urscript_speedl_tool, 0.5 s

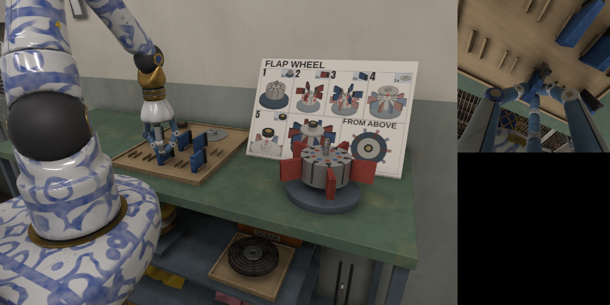R -206 357 796, 0 100 -1, 92 -1 -40, 12, tips 0 -17 147, 11 7 145, -9 7 146. Base. Camera 411, -2 43 90, 100 5 0

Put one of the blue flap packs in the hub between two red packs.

speedl(in_tool([0.005, 0.059, -0.108, 0.00, -0.01, -0.24]), a=5)
rq_move(255)
set_thumb([0.000, 0.011, -0.005])
set_index([-0.006, -0.008, -0.003])
set_middle([0.009, -0.011, -0.007])
set_base([0.000, 0.000, 0.000])
